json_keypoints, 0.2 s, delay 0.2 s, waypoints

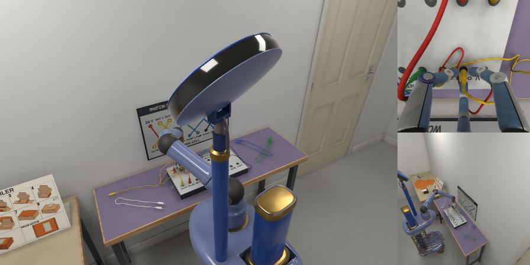R 580 -45 77, 0 0 -100, 63 77 0, 24, tips 0 -20 146, 18 10 146, -17 10 146. Base. Camera -504 500 1157, 69 -44 -57, -57 -82 -6
{"arm": {"points": [580.3, -44.6, 197.1, 566.3, -62.1, 77.2, 594.3, -27.9, 77.0], "thumb": [0.0, -20.0, 146.2], "index": [17.5, 9.9, 146.5], "middle": [-17.4, 10.2, 146.2]}, "base": [0.0, 0.0, 0.000]}

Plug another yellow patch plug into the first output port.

{"arm": {"points": [578.9, -45.2, 212.3, 565.6, -62.5, 92.2, 593.8, -28.1, 92.4], "thumb": [0.0, -20.8, 146.7], "index": [17.8, 9.8, 146.7], "middle": [-17.7, 10.5, 146.3]}, "base": [0.2, -0.3, 0.000]}
